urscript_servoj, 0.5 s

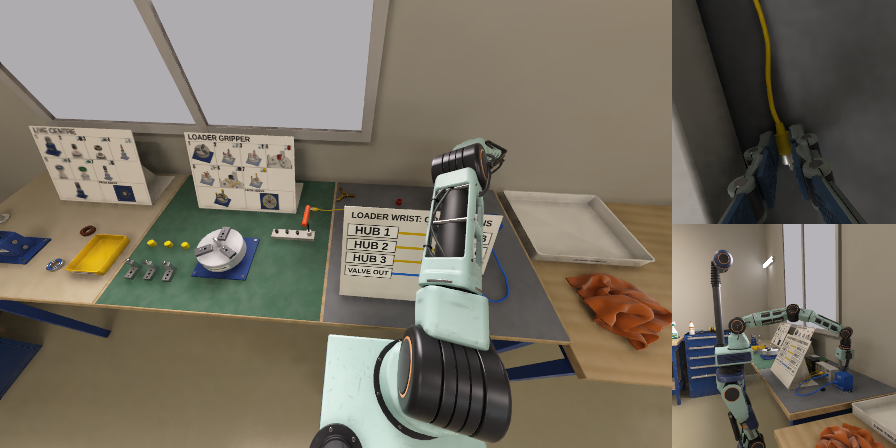R joints 10 76 -40 51 49 71 44, 630 -253 866, -1 13 -99, 100 1 -1, 14. Torso joints 430. Base. Camera -5 141 1559, 62 5 -79, 8 -100 0
servoj([0.1678, 1.3233, -0.7035, 0.8875, 0.8529, 1.2340, 0.7739])
rq_move(229)
set_torso([0.430])
set_base([0.000, 0.000, 0.0000])

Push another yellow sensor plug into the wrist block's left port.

servoj([0.1664, 1.2621, -0.7139, 0.8942, 0.8261, 1.2851, 0.7832])
rq_move(255)
